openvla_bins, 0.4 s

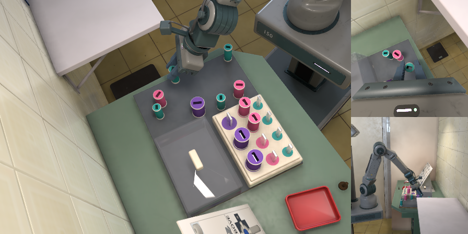R -11 -124 895, -45 40 79, -7 -91 42, 23. Camera 874, -13 -40 -91

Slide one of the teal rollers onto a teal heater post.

184 143 80 123 112 94 1
